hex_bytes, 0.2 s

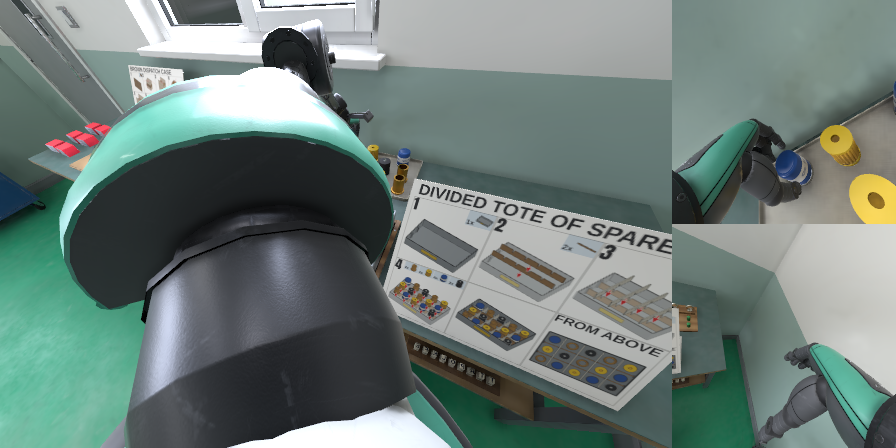R 463 5 -245, 1 100 0, 94 0 33, 96, tips 15 -12 123, 21 106 124, 4 106 125, -13 107 122, -28 104 102. L 29 471 803, 4 99 10, -37 10 -92, 36, tips 15 -12 125, 15 -82 126, 6 -44 74, -10 -41 66, -22 -39 59. Base. Head 71 48. Camera 532, -6 76 64, 100 8 0

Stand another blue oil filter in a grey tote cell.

80080080080080080000080080080080080080080080080080080080080080080080180280A8008008009FB800800800800800800800800800800800800800800800800800800800800
